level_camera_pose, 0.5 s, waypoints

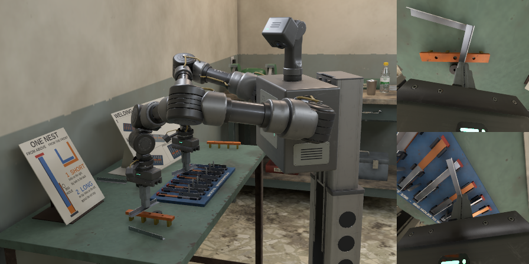R -67 595 1797, 0 100 0, -74 0 68, 0. L -190 593 1430, 0 100 0, -83 0 56, 0. Base. Camera 655, -1 24 97, 100 3 0
R483649699500600500426500568000 L452648607500600500417500556000 B500500500

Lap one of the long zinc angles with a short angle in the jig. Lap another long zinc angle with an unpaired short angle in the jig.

R484649698500600500403500526000 L458648618500600500401500511000
